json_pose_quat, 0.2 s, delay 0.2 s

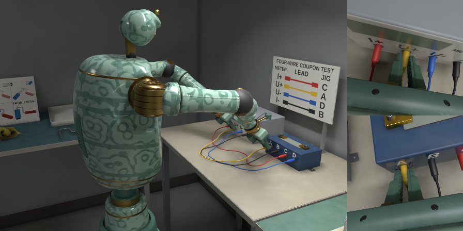R 657 -56 900, 62 2 -79, 4 -100 0, 10. L 648 224 899, 62 2 -78, 4 -100 0, 10. Base. Camera -220 -1173 1492, 34 89 -31, 93 -36 -2
{"right": {"position": [0.657, -0.056, 0.900], "rotation": [0.005, -0.945, -0.018, -0.328], "gripper": 0.010}, "left": {"position": [0.648, 0.224, 0.899], "rotation": [0.005, -0.944, -0.017, -0.328], "gripper": 0.010}, "base": [0.000, 0.000, 0.000]}

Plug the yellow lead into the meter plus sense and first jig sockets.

{"right": {"position": [0.655, -0.056, 0.900], "rotation": [0.003, -0.946, -0.013, -0.323], "gripper": 0.028}, "left": {"position": [0.647, 0.224, 0.899], "rotation": [0.005, -0.946, -0.017, -0.324], "gripper": 0.024}, "base": [-0.001, 0.000, 0.000]}
